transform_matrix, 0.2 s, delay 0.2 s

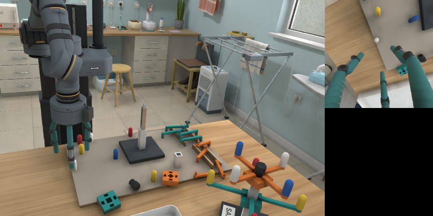R 559 -51 937, -4 0 -100, -37 93 2, 95. Base. Camera 1319 -126 1467, -81 41 -43, 41 91 9
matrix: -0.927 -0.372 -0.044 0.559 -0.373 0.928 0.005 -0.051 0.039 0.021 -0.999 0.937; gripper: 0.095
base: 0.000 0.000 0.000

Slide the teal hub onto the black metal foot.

matrix: -0.793 -0.607 -0.050 0.643 -0.608 0.794 0.003 -0.003 0.038 0.033 -0.999 0.904; gripper: 0.080
